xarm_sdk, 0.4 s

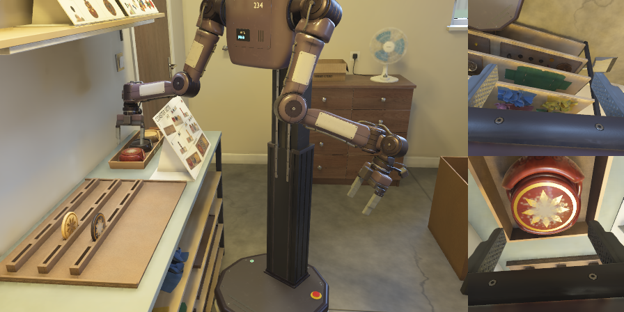R 280 -590 98, 28 22 -93, -60 80 0, 96. L 86 411 70, 35 -29 -89, 64 77 0, 110. Base. Camera 1195 914 696, -67 -64 -37, -68 73 -2
right.set_servo_cartesian([279.6, -590.2, 98.2, 179.8, 20.8, -143.0])
right.set_gripper_position(741)
left.set_servo_cartesian([86.2, 410.8, 70.0, -179.9, 27.1, 140.2])
left.set_gripper_position(850)
base.move(0.0, 0.0, 0.0)

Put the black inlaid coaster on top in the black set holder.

right.set_servo_cartesian([280.3, -589.0, 127.7, 179.8, 21.0, -142.9])
right.set_gripper_position(787)
left.set_servo_cartesian([86.1, 411.0, 70.0, -179.9, 27.2, 140.2])
base.move(0.0, -0.1, 0.0)
